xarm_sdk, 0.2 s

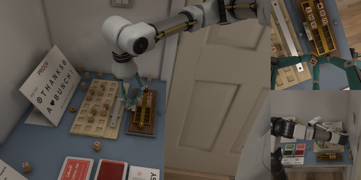R 413 -261 117, -9 -12 -99, -90 44 3, 9, tips 0 -19 199, 5 4 200, -6 4 199. Base. Camera 117 277 691, 35 -68 -64, -87 -49 5
arm.set_servo_cartesian([413.0, -261.2, 117.0, 178.3, -8.7, -116.2])
arm.set_gripper_position(43)
arm.move_thumb(0.0, -18.7, 199.4)
arm.move_index(5.1, 4.4, 199.6)
arm.move_middle(-5.7, 4.2, 199.5)
base.move(0.0, 0.0, 0.0)

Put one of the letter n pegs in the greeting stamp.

arm.set_servo_cartesian([388.7, -309.9, 115.5, 172.8, -9.0, -86.8])
arm.set_gripper_position(0)
arm.move_thumb(0.0, -6.0, 195.6)
arm.move_index(-1.6, -6.1, 195.8)
arm.move_middle(0.1, -3.5, 196.5)
base.move(0.1, -0.1, 0.0)
